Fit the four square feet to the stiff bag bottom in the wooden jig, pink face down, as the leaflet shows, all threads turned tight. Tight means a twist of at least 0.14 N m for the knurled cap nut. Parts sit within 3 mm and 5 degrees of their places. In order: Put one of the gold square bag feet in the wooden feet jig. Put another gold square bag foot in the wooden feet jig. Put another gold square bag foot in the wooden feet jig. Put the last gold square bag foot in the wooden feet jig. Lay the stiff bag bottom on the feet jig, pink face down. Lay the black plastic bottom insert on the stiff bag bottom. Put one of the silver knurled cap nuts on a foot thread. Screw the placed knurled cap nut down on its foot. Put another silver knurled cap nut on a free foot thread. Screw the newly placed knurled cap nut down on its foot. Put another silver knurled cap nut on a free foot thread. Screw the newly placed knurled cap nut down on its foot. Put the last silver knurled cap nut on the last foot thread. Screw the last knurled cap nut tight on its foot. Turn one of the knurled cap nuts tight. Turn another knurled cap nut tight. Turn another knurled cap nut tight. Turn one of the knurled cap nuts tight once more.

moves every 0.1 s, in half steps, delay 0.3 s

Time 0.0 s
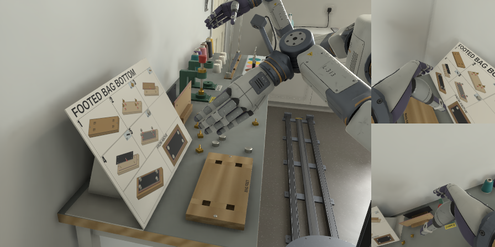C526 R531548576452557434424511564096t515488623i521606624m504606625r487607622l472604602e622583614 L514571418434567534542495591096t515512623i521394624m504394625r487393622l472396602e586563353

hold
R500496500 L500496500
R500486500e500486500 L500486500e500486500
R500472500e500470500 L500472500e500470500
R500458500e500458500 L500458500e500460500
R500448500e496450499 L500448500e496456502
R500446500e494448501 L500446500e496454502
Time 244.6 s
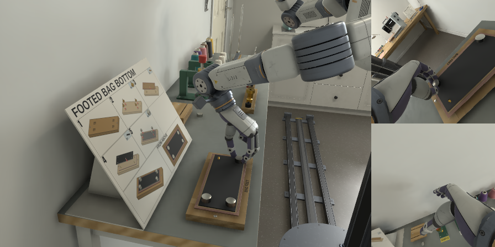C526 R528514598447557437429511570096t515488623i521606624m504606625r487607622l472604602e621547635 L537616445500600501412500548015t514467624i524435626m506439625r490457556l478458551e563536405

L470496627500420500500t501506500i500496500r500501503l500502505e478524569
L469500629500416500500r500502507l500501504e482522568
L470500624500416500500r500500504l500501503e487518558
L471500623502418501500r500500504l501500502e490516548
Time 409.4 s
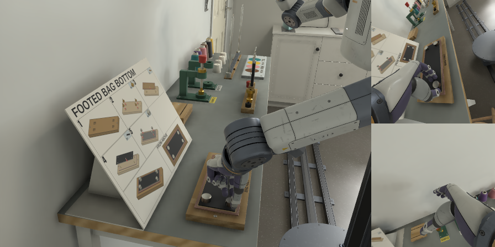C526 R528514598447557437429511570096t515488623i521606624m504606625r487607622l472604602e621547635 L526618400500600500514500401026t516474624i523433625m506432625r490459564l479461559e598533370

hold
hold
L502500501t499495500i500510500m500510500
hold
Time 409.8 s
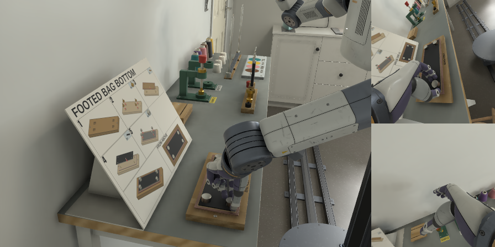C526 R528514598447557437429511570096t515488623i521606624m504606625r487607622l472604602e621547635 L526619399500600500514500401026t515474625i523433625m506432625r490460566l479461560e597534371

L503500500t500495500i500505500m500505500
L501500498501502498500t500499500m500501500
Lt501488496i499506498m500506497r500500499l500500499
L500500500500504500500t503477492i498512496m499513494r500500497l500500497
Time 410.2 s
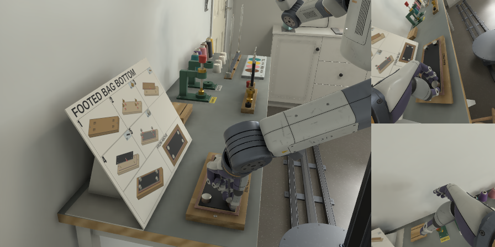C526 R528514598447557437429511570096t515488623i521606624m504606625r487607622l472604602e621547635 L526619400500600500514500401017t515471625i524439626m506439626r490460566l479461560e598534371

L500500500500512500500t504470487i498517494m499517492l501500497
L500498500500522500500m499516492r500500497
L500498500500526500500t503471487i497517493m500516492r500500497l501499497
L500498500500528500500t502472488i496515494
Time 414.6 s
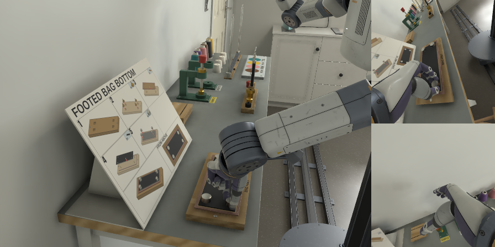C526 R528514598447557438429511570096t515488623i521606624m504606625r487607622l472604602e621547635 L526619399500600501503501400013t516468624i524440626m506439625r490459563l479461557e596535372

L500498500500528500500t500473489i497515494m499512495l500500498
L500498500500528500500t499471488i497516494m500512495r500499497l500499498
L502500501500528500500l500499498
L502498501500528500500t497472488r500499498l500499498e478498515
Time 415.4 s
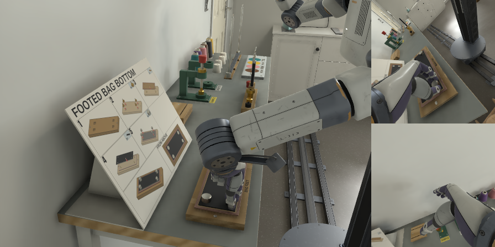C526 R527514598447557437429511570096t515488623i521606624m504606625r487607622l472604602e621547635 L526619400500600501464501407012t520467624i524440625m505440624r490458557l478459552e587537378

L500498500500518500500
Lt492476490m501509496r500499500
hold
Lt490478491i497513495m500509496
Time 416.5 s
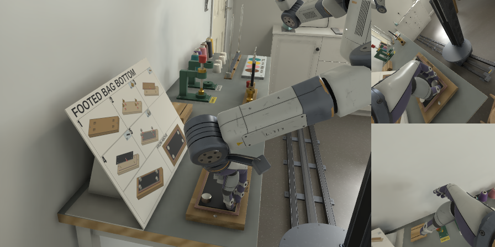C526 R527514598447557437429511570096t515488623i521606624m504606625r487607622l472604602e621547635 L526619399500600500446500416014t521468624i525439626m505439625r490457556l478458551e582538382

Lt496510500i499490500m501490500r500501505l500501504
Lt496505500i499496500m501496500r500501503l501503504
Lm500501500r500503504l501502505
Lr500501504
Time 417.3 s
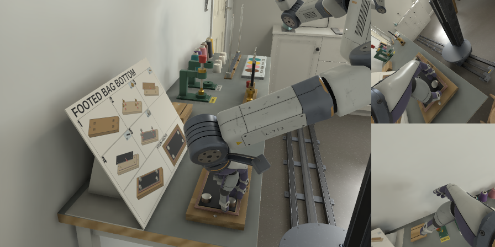C526 R528514598447557437429511570096t515488623i521606624m504606625r487607622l472604602e621547635 L526618399500600500445500416041t515481625i524425626m506426625r490460564l478461558e582538382

L504456508504490501500
L509442520510472500500e537468463
L517434534517454501500
L523432549523442500500
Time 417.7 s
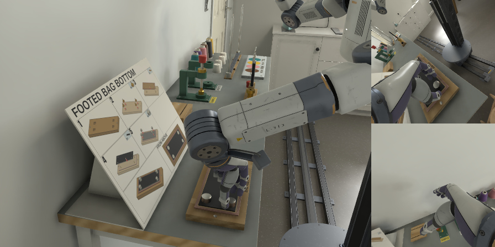C526 R527514598447557437429511570096t515488623i521606624m504606625r487607622l472604602e621547635 L526615400500600500446500416041t515481625i524425626m506426625r490460566l478461560e582537382

L530438565526436500500
L533446580527434501500
L539456590527438501500
L542462595526440500500
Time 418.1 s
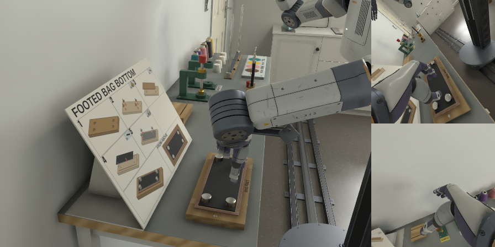C526 R527514598447557437429511570096t515488623i521606624m504606625r487607622l472604602e621547635 L529604407498599510471509405041t515481625i524425626m506426625r490460566l478461560e594531372

L541466596523442500500
L540470598523442500500
L536472590522446502500
L531478573519456502500
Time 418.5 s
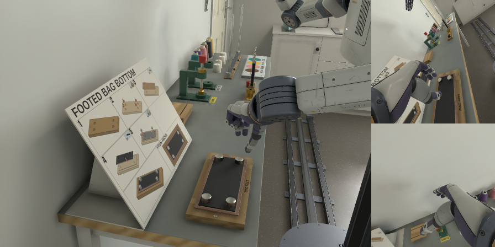C526 R528514598447557437429511570096t515488623i521606624m504606625r487607622l472604602e621547635 L536594425489596525515527405041t515481625i524425626m506426625r490460566l478461560e613527363

L523482551514470501500
L512490527508486499500
L504496511503494500500
hold
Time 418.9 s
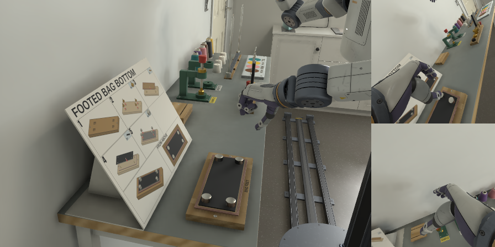C526 R528514598447557437429511570096t515488623i521606624m504606625r487607622l472604602e621547635 L543587445477591533550540423041t515481625i524425626m506426625r490460566l478461560e623525361

hold
hold
hold
hold
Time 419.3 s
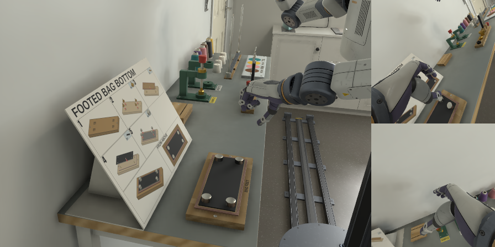C526 R527514598447557437429511570096t515488623i521606624m504606625r487607622l472604602e621547635 L544586447475591534553542426041t515481625i524425626m506426625r490460566l478461560e624524361

hold
hold
hold
hold
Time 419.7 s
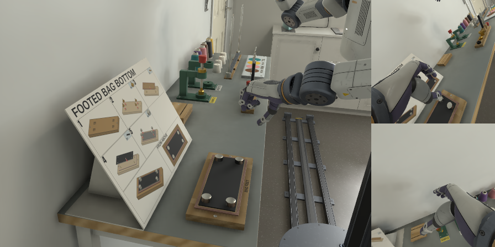C526 R528514598447557437429511570096t515488623i521606624m504606625r487607622l472604602e621547635 L544586447475591534553542426041t515481625i524425626m506426625r490460566l478461560e624524361

hold
hold
hold
hold
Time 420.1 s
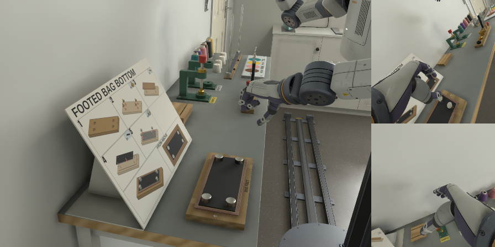C526 R528514598447557437429511570096t515488623i521606624m504606625r487607622l472604602e621547635 L544586447475591534553542426041t515481625i524425626m506426625r490460566l478461560e624524361

done
